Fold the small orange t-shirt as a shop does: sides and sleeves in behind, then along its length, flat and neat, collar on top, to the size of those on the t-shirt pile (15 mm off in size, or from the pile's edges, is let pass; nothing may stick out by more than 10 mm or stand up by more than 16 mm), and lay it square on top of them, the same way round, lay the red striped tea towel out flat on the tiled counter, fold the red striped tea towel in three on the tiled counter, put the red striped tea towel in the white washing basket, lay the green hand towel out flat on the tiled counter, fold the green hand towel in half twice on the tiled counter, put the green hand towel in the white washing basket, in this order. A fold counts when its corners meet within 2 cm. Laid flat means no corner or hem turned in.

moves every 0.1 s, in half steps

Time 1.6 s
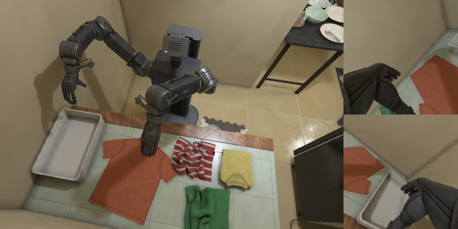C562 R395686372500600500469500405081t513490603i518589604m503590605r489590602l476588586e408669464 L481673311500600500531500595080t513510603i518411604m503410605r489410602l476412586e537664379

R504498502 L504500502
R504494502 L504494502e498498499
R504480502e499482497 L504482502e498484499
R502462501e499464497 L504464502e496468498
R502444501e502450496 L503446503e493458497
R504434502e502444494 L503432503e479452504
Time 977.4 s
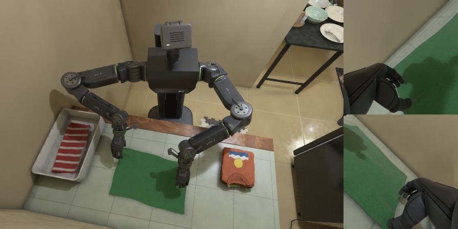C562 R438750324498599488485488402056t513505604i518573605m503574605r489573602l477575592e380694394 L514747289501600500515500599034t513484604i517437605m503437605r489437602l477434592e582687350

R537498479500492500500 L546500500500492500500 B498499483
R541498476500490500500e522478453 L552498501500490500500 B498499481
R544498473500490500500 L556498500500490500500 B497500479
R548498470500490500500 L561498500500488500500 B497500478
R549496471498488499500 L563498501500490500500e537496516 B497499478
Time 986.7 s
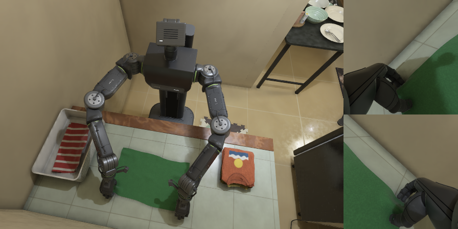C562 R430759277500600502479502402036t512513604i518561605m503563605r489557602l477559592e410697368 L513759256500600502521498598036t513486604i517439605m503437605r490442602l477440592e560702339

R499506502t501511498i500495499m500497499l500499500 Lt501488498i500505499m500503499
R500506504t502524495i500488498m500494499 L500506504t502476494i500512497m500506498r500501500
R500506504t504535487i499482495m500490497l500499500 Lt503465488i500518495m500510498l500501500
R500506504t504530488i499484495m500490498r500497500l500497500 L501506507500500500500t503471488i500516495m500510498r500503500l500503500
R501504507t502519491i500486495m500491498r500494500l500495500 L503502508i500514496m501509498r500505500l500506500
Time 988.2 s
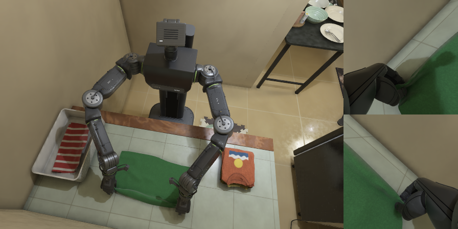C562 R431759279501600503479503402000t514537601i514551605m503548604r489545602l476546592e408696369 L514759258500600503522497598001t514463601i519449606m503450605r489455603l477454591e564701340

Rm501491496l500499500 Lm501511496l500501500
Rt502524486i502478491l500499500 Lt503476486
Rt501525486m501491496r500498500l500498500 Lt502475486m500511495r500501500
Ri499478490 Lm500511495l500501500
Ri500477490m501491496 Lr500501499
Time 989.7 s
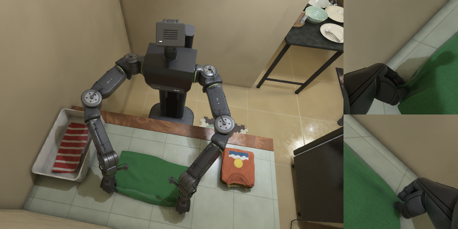C562 R431758280501600503479503402000t517537602i518550606m504546605r489540602l477542592e407695370 L514758259501600503522497598000t514463602i519450606m502451606r489459602l477457591e565700340

R503474512493500501500 L502472512493500501500
R504468515490500502500m500490495 L504468515491500501500
R504468517490500502500t501528483l500499500 L504468517491500501500i498524489
R504470521490500502500r500499500 L504470521490500502500
R504472526488500502500 L504472526488500503500
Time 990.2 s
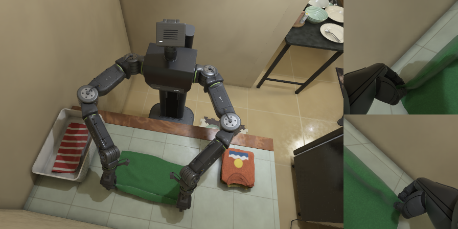C562 R432752283499600496479496402000t517537602i517550607m502545605r489540602l477541592e403692373 L515752262500600496522504598000t513463602i517450606m503451606r489459602l477457591e570697341

R506472531488500502500 L506472531488500503500i499524489l500501500
R505472535486500503500 L508474536488500503500
R506478537486500503500e477482523 L508478536486500503500
R506484537486500503500e477488523 L508484538486500503500e539486517
R506490537486500503500e477494523 L508490538486500503500m501513494
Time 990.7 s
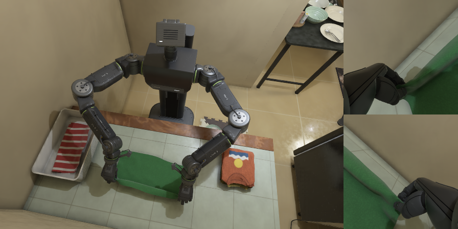C562 R433747289497599486479485403000t517537602i517550607m502545605r489539602l477541592e397688379 L516747268498599485521515597000t514463602i518450606m503451606r489459602l477458591e580693344

R508492538486500503500e478500521 L508490538485500504500
R507494540485500504500 L508494538485500504500r500501500
R507494540485500504500 L508494538485500504500
R508496538486500503500i499474488 L508496538486502503500
R507498535486500503500 L508498538486502503500
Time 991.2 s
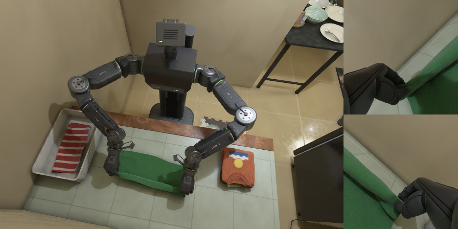C562 R434746297495597475480474406000t516537602i517550607m502545605r489539602l477541592e392688384 L518746276495597474521526594000t514463602i518450607m503451606r489460602l477458591e588693348

R507500535486500503500 L507500534488500503500
R506502533486500503500i499474488 L506502531488500503500
R504504530486500503500 L504504530488500503500
R503506528488500503500 L507508529488500503500
R506508527488500502500t501528483e492510508 L506510527488500503500
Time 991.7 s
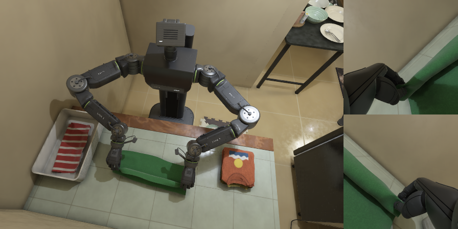C562 R435747303493593465480464409000t517537602i518550607m502545605r489539602l477541592e388691388 L519747282493594466520535591000t514463602i518450607m503451606r489460602l477458591e593697351

R505510524488500502500 L505510524488500503500
R506510522490500502500 L504508521490500502500
R503508519490500502500m502490495 L503508519492500503500
R503504514
L501502509497500501500
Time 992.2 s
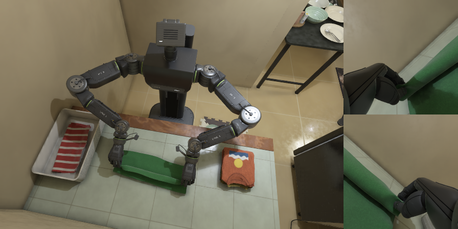C562 R436748306491591459481458411000t517537602i518550607m504545606r489539602l477541592e387694389 L519748285491591460520541589000t514462601i518449607m503451606r489460602l477458591e596700353

L500500504
R499500502
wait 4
R499500502 L502500501
Le498496499
hold
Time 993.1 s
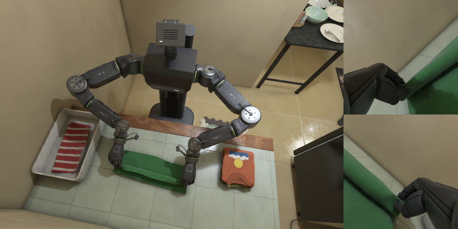C562 R436749306491591459481458411000t517537602i518550607m505546606r489539602l477541592e387694389 L520749285491591460520541589000t514462601i518449607m503451606r489460602l477458591e596700353

hold
L499498502
hold
hold
R500500504497500501500 L499500506496500500500
R501502507496500500500 L502502512493500501500
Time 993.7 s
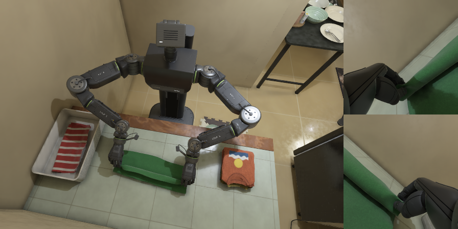C562 R436749306491590458481457412000t517537602i518550607m505546606r489539602l477541592e387694389 L519749285491591459520542589000t514462601i518449607m503451606r489460602l477458591e596700353

R500504511493500501500 L501504518491500501500
R502506512490500502500 L502504520490500502500
R503508514490500502500e501508498 L501506522490500502500
R503510514488500503500 L503508523488500502500
R503510514488500503500 L503510523488500502500
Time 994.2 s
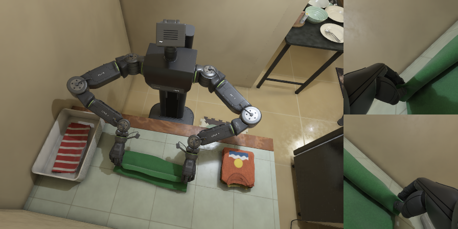C562 R436750308490588453482452414000t517538602i518550607m505546606r489539602l477541592e386696390 L520750289490588453519548586000t514462601i518449607m503451606r489460602l477458591e598702354

R503512514488500502500 L505512524488500503500
R501510513488500502500 L503510523488500503500
R501510513488500502500 L503512523488500503500
R502510512490500502500 L504510521490500502500
R502510510493500501500 L504510517492502503500
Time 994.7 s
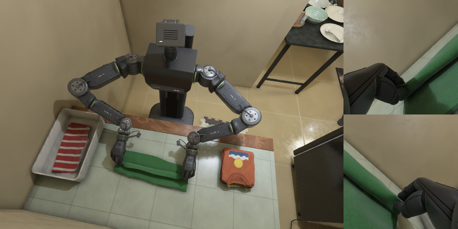C562 R436753310488583445483444419000t517538602i518551607m505546606r489539602l477541592e385700390 L520753293488583445518556581000t514462601i518449607m503451606r489460602l477458591e600706356

R501506507495500502500 L502506512
L501504507497500501500
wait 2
R501500503
hold
L500498504
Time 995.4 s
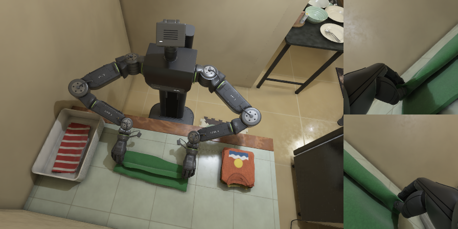C562 R437753311488582444483443420000t517538602i518551607m505546606r489539602l477541592e385701390 L521754294487582444518557580000t514462601i518449607m503451606r489460602l477458591e600708356

R500498504 L501498507
R499498506 L503496512498500499500
R501498507 L504496517
R501498507498502499500 L503498519
R501498507 L503498519
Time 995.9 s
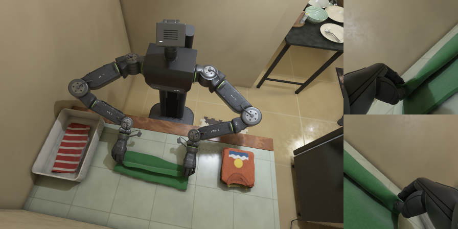C562 R437753312488582444483443420000t517538602i518551607m505546606r489539602l477541592e385701390 L521753296488582443518558580000t514462601i518449607m503451606r489460602l477458591e601708357

L503498514
R500498504 Le498494499
hold
hold
hold
hold
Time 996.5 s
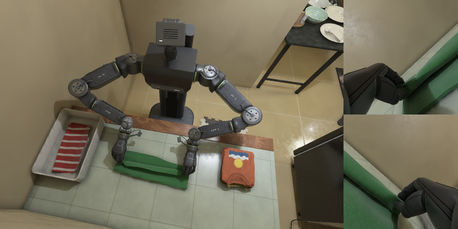C562 R437753312488582444482442420000t517538602i518551607m505546606r489539602l477541592e385701390 L521753298488582444518558580000t514462601i518449607m503451606r489460602l477458591e602707357

R499496502503500499500t500527484i498474488 L501498503503502499500t503475485
Rt498514493i499485494m499499498r499509502l497508502 L500496504t501487493i499514494m501504497r499491502l498493502
R501494503505500498500t496487502i500507499m499516500r497524503l498518503 L500494504505500498500t499513503i499492500m500487500r499478502l498481503
R501494503507498499500t495468503i499522499m499527500r500530501l500531500 L500494504507500499500t499533503i499479499m500478499r500471500l500469500
R501492503507498499500t495464502i499524499m500524500r501522499l501525498 L501492503507500499500t499536502i499475498m500480499r500475498l502475498
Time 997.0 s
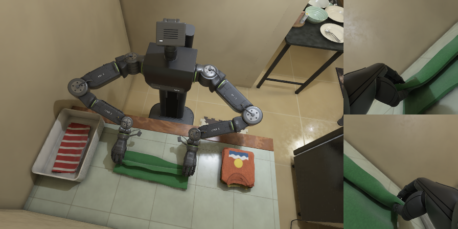C562 R437753312488583446482444419010t516532603i518554606m504555606r487555605l474554595e385700391 L521753298488583445519556581011t514468603i518445607m503443606r488445604l474444594e602706358

R499492502507498499500t498475500i499518499m500516499r502511498 L501492503507500499500t499525500i500482498m500485499r501485498
R501490503507500499500t500491499i500507499m500506499r501508498l502507498 L501492503509500499500t499509499i500493499r501493499l501494498
R500490504510500498500r501506499 L500494504509500499500i500499500
R500492504510500498500 L500492504509500499500t500499500
R500492504510500498500l500502499 L500492504508500497500i500501500
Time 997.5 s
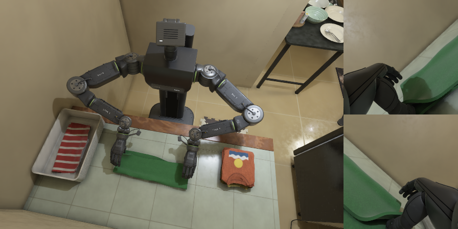C562 R437752313490586451482450416061t513503604i518576606m503576605r489575602l477576591e385698391 L522752299489586451519551584061t512497604i518424605m503424605r490424602l477424591e602704358

R501492503507500499500 L499492502508500497500
R501492503507500499500 L499494502508500497500
R501494503507500499500 L499494502507500499500
R501494503507500499500 L500494504507500499500
R500494504507500499500 L500494504507500499500
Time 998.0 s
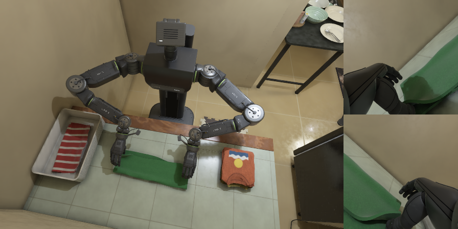C562 R437750313491589456481455413061t513503604i518576606m503576605r490576602l477575592e385696392 L521751299490589456520545587060t512497604i518425605m503424605r490424602l477424591e602702357

R500494504507500499500 L501494503507500499500
hold
R499498502
L501498503
hold
hold
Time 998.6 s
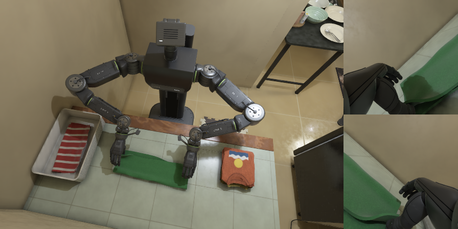C562 R437750313491591459481458411061t513503604i518576606m503576605r490576602l477575592e385695392 L522750299491591459520542589060t512497604i518425605m503424605r490424602l477424591e602701357

Rt500506500i500496500m500495500r500495500l500496500 Lt500493500i500506500m500505500r500504500l500505500
R500500504l500496500 L500500504l500505500
R502500505t500505500i500496500m500495500r500495500l499498499 Li500506500m500505500r500504500l500503500
R501502507t500505500i500496500m500495500r500495500 L501500507t500495500i500506500m500505500r500505500l500499499
R501502507t500505500i500496500m500495500r500495500 L501502507t500495500i500505500m500505500l499498498
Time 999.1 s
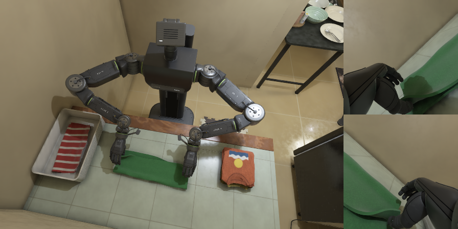C562 R437750314491591459481458411047t513510604i518570606m503568605r490569602l477570592e384695392 L522750300491591459520542588044t512489604i518433605m503431605r490431602l478431593e602702358

R501502507t500505500i500496500m500495500r500495500l500497499 L502502510i500505500m500505500r500505500l499497498
R501500507t500504500i500495500m500495500r500495500l500494500 Lt500496500i500505500m500505500r500505500l499494498
R503500508t500504500i500495500m500495500r500495500l500494500 L501502507t500496500i500504500m500505500r500505500l500494499
R501500509t500504500i500495500m500495500r500495500l500494500 L501502507t500496500i500504500m500505500r500505500
R501502509t499504500i500494500m500495500r500495500l500494500 L501502509t500497500i500504500m500505500r500506500
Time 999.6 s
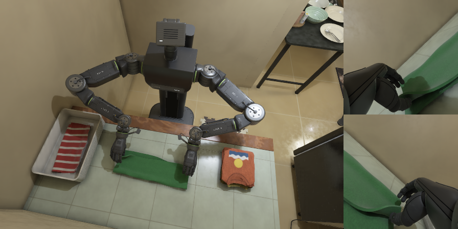C562 R437751315491591459481458411034t513516604i518564606m504561605r490562602l477563591e384696392 L522751301491591459520542588032t513483604i518440605m503438605r490437602l477424591e603702358

R501502509t499504500i500494500m500495500r500495500l500494500 L502502510t500497500i500504500m500505500r500506500
R501502507t500504500i500494500m500495500r500495500l500495500 Lt500497500i500504500m500505500r500506500
R501502507t500504500i500494500m500495500r500495500l500495500 L501502507t500497500i500504500m500505500r500506500
R501502507t500504500i500494500m500495500r500495500l500495500 L501502507t500497500i500504500m500505500r500506500
R501502507t500505500i500494500m500495500r500495500l500495500e503496497 L501502509t500497500i500504500m500505500r500506500
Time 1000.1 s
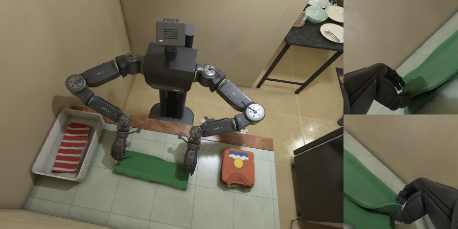C562 R437751317491591459481458411018t513522605i518553606m504553605r490553602l477554591e384696393 L522752302491591459520542588019t513479604i518447605m503447605r490448603l477424591e603703358

R503502508t500505500i500494500m500495500r500494500l500495500 Lt500497500i500504500m500505500r500506500e501494498
R503500508t500505500i500494500m500495500r500494500l500495500 L501500507t500496500i500504500m500505500r500506500
R501500509t500505500i500493500m500495500r500494500l500495500 L501500507i500504500m500505500r500506500
R501500509t500505500i500493500m500495500r500494500l500495500 L502502510t500496500i500505500m500505500r500506499
R501502509t500505500i500493499m500495500r500494500l500495500 Lt500496500i500505500m500505500r500506499
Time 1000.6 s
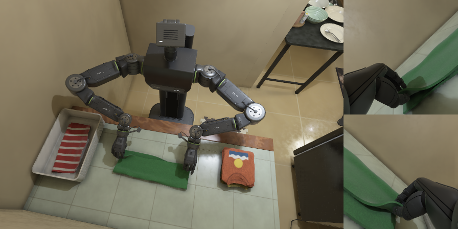C562 R438752318491591459481458411003t513529605i518544606m504545606r489544603l476546592e384696393 L523752304491591459520542588007t513474604i518453605m503455605r490457602l477424591e603702359

R501502507t500505500i500493498m500495500r500494500l500495500 L501502507t500496500i500505500m500505500r500505500
R501502507t500507499m500494499r500495499l500495500 L501502507t500496500i500505500m500506500
Rt500506499i500497499m500496499 Lt500496500i500505499m500505500r500502500
R502500505t501511497i499493498m500496498l501498500 L502500505t500495500i500506498
R500500504t501518494i498489496m500494497 Lt500493499
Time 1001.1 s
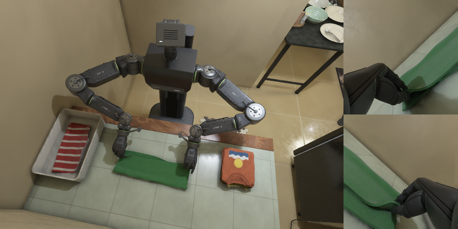C562 R438752319491591459481458411000t513530605i518543606m503543607r489538602l477540592e384696393 L523753305491591459520542588000t513472605i518458605m503460607r490462602l477424591e604702359

Rt502523491i498487494m501493496 Lt500494498i500502499m501503498l500502500
Rt502522491 Lt501487496i499506498m501505497
Lt501481493i498510496m501507496l500502501
Lt502479492i498511496l500502501
Ll500501500
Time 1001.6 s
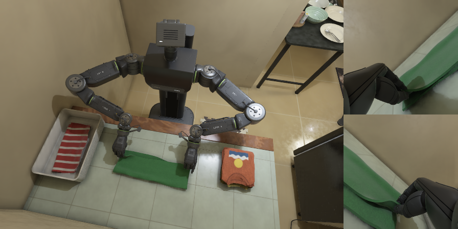C562 R438752319491591459481458411000t512532605i515543605m504543606r489538602l477540592e384696393 L523753305491591459520542588000t512470605i516459605m503461606r490462602l477428592e604702359

hold
Li501510496
R501500503 Ll500501500
R501500507497500501500 L499500502497500501500t502479492
R502502512496500500500 L501502503496500500500
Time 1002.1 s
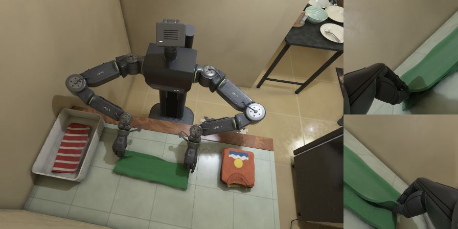C562 R438753319491591459481458411000t512532605i515543605m504543606r489538602l477540592e384697393 L523753305490591459520543588000t514471605i520460605m503461606r490462602l477428592e604703359

R503504514493500501500 L502504501493500501500t501478492
R502504516493500501500 L502504501493500501500
R504504517493500501500 L502506501493500501500
R504506517493500501500 L502506501493500501500
R504506517493500501500 L503506499493500501500
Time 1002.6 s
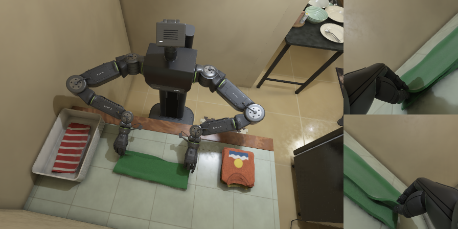C562 R439754322490589454481453413000t512532605i515543605m504543606r489538602l477540592e383699394 L523754304490589455520547586000t514470605i520460605m503460606r490462602l477429592e604704359

R502506516493500501500 L503504499493500501500
R500504515495500502500 L502504501495500502500
R502504512495500502500 L502502501
L502500501497500501500
hold
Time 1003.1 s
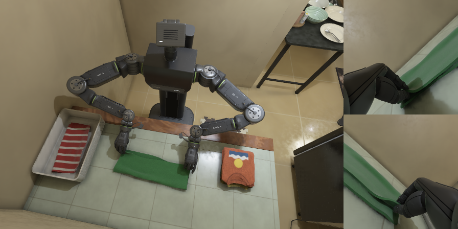C562 R439755324489586451482450415000t512532605i515543605m504543606r489538602l477540592e383701394 L524755304489587452519550585000t514470605i520460605m503460606r490462602l477429592e604706360

hold
hold
R500498504
R501498509
R500498511
R501498513
